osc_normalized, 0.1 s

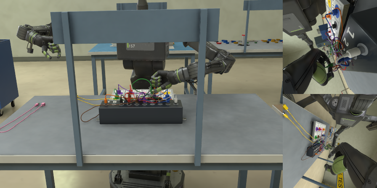R 396 -368 271, 65 57 -51, -65 76 1, 13, tips 15 27 124, 15 66 125, 6 43 74, -10 40 66, -22 39 59. L 479 134 140, 48 -76 -44, 85 53 1, 0, tips 17 -36 106, 18 -57 109, 6 -45 62, -10 -42 56, -22 -42 51. Base. Camera 1688 394 530, -92 -23 -31, -23 97 -2

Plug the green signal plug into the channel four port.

[0.000, 0.000, 0.000, 0.000, 0.000, 0.000, 0.73, 0.000, 0.000, 0.000, 0.000, 0.000, 0.000, 0.000, 0.000, 0.000, 0.000, 0.000, 0.000, 0.000, 0.000, 0.000, 0.004, 0.001, -0.024, 0.000, 0.000, 0.000, 1.00, 0.000, 0.000, 0.000, 0.000, 0.000, 0.000, 0.000, 0.000, 0.000, 0.000, 0.000, 0.000, 0.000, 0.000, 0.000, 0.000, 0.000, 0.000]
